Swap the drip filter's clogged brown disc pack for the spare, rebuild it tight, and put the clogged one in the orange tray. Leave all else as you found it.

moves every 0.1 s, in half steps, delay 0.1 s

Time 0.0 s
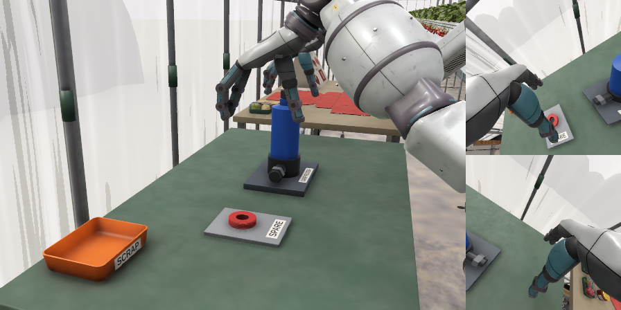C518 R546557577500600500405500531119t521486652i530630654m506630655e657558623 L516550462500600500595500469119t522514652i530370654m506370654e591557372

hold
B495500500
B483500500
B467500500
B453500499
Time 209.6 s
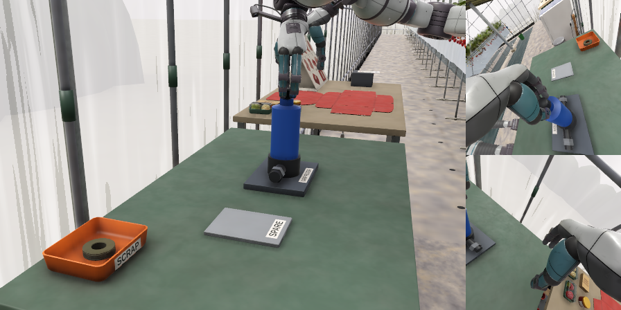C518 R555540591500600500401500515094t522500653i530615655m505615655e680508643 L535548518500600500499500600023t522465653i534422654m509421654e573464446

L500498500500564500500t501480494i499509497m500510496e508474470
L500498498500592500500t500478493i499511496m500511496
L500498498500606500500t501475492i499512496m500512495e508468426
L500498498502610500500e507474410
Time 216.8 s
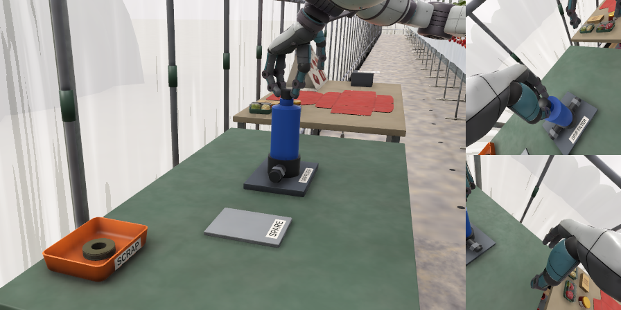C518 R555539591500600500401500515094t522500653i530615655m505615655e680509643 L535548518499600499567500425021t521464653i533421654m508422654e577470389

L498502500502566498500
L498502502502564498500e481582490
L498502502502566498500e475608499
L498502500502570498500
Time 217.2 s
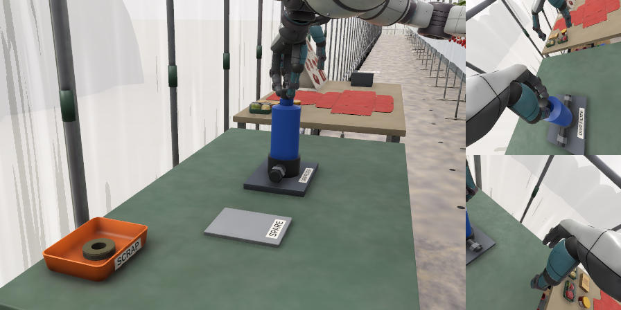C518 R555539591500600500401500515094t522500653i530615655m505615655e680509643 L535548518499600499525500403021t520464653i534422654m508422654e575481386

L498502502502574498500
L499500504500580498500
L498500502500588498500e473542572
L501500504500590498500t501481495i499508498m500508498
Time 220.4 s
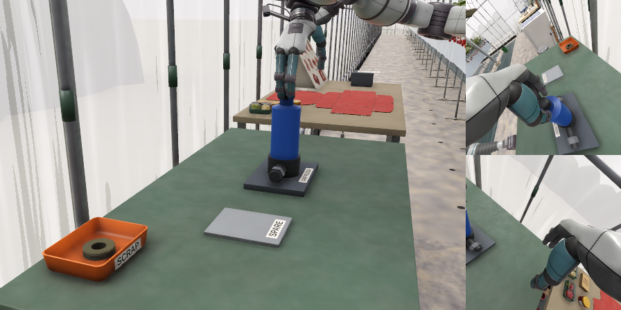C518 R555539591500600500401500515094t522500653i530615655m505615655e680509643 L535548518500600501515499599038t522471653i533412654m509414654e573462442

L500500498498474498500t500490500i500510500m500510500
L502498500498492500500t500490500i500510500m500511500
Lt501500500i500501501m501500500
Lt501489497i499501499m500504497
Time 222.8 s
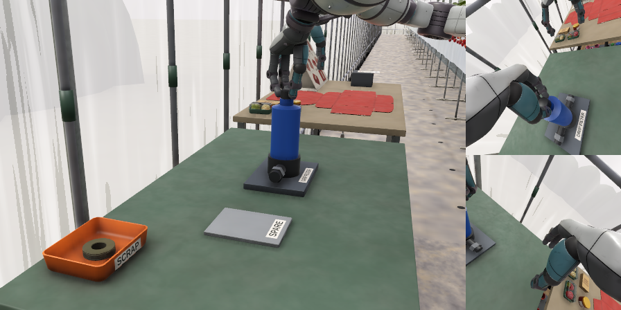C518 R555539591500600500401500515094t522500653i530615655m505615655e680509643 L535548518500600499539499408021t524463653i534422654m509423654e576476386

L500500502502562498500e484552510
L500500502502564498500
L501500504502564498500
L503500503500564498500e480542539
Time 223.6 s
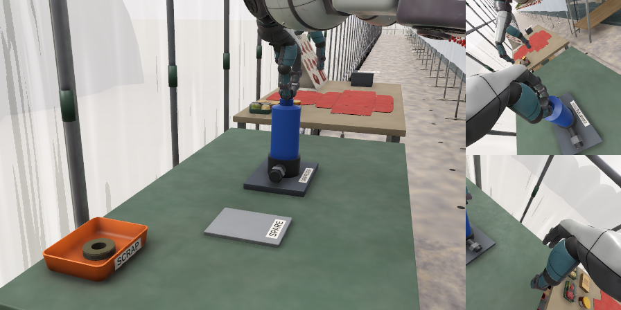C518 R555540591500600500401500515094t522500653i530615655m505615655e680509643 L534548518500600501464501407019t529463653i534421654m508425653e569494394

L502498500500492500500
Lt491461483
hold
hold
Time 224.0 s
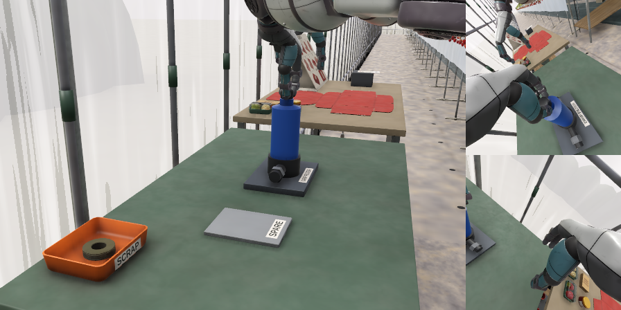C518 R555539591500600500401500515094t522500653i530615655m505615655e680509643 L534548518500600501465501406020t527462653i533420654m508424654e569495394

hold
L503498503498492498500t495478493i499512497m500509496e500488502
L503498503496484499500t499498500i500501500m500501500
L503498503498482498500t501500500i500499500m500499500
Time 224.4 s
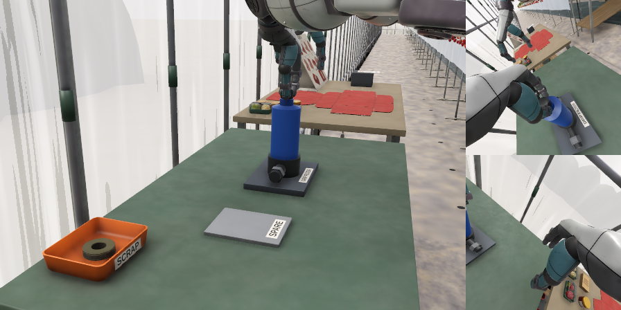C518 R555539591500600500401500515094t522500653i530615655m505615655e680508643 L535548518500600500468500405021t526463653i533421654m508424654e569494394

L502500502500486500500t501500500
L502500502500492500500t501499499i500498500m500499500
Li500498500m500499500
Lt501502499i500495500m500495500
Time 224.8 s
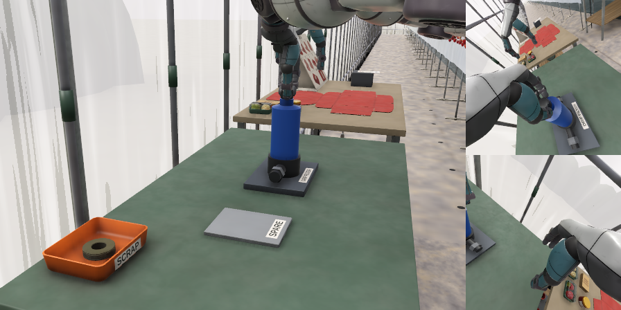C518 R555539591500600500401500515094t522500653i530615655m505615655e680508643 L535548518500600500477500403026t526467653i533419654m508422654e570493392

Lt498506499i500492500m501489500
Lt496511499i500489500m501487500
L500490498t495509500
L498476498t497505500i500496500
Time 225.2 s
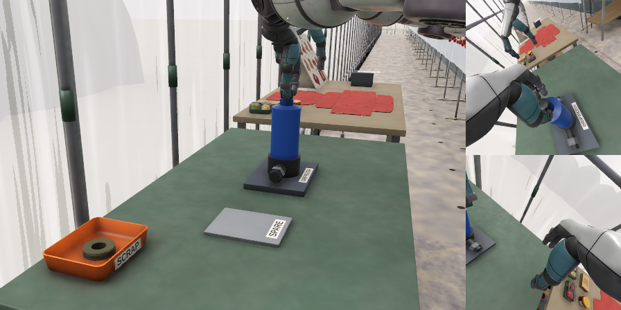C518 R555539591500600500401500515094t522500653i530615655m505615655e680508643 L535548518501600500476500403040t525472652i533411654m508413654e570493392

L497456495500496500500t498500501e505472497
L495436489500494500500i500501500
L488442466500486500500
L480468437500474500500
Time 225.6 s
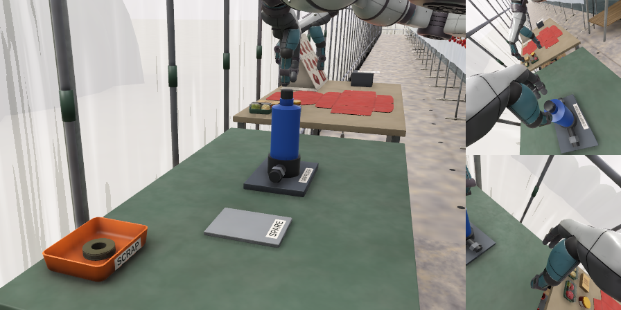C518 R555540591500600500401500515094t522500653i530615655m505615655e680509643 L534538517500600500480500402048t521476653i533407654m509408654e571488391

L473494418500466500500e532488425
L471498414500464500500e538486422
L471500416498466500500e537492428
L472500420498466500500e538494432
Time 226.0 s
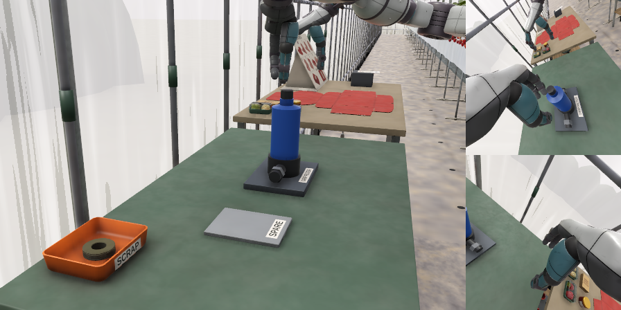C518 R555539591500600500401500515094t522500653i530615655m505615655e680509643 L528535500501600500504500400048t521476653i533408654m509408654e577485377

L474502420500466500500e541494434
L471498418500464502500
L474500420498466502500
L475500426500470500500
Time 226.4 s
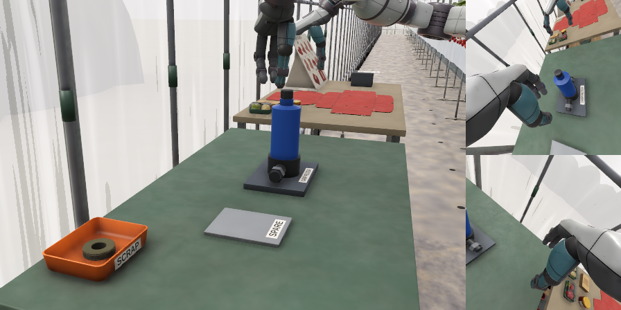C518 R555539591500600500401500515094t522500653i530615655m505615655e680509643 L523536483500600500529500404048t521476653i533408654m509408654e586484363

L479500441500476500500
L485500460498482500500
L493500479498490500500e511494487
hold
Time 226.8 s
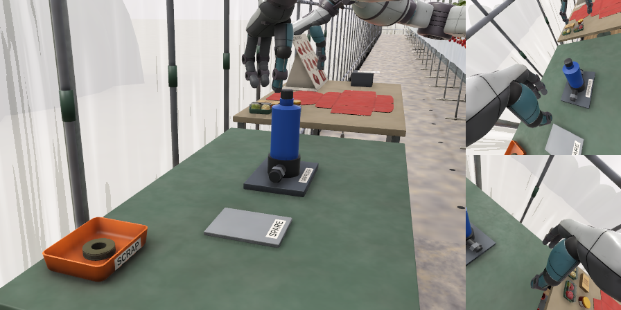C518 R555539591500600500401500515094t522500653i530615655m505615655e680509643 L519536471500600500544500410048t521476653i533408654m509408654e591486355

L500500498
hold
hold
hold
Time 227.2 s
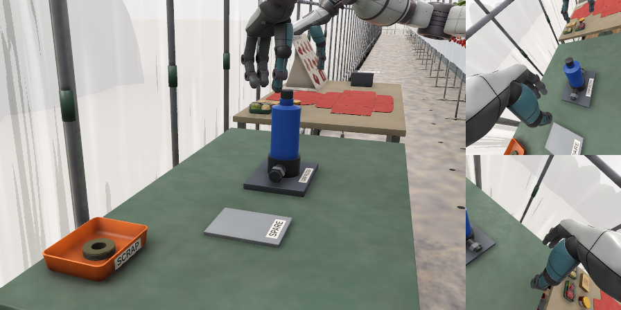C518 R555539591500600500401500515094t522500653i530615655m505615655e680509643 L519536471500600500545500411048t521476653i533408654m509408654e592485354

hold
hold
hold
hold
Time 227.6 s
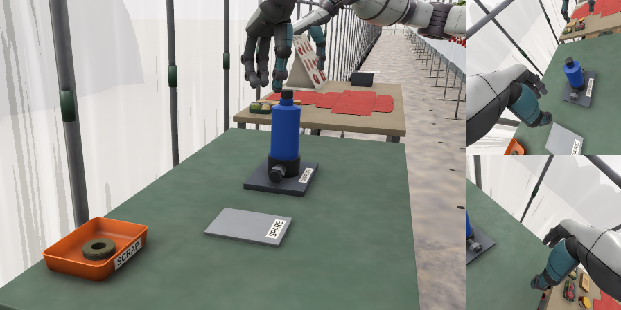C518 R555539591500600500401500515094t522500653i530615655m505615655e680509643 L519536471500600500545500410048t521476653i533408654m509408654e592485354

done
